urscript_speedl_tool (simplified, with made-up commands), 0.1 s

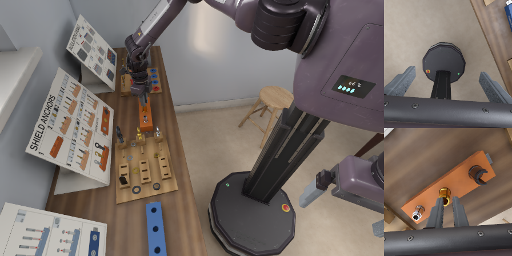R -196 643 729, 0 100 0, 31 0 95, 15. L 276 345 120, 0 100 0, -92 0 39, 110. Base. Camera 730, 4 75 67, 100 -5 0

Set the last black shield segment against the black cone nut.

right: speedl(in_tool([0.001, -0.001, -0.010, 0.00, 0.00, 0.00]), a=5)
right: rq_move(209)
left: speedl(in_tool([0.000, 0.000, 0.000, 0.00, 0.00, 0.00]), a=5)
left: rq_move(0)
set_base([0.000, 0.000, 0.00])
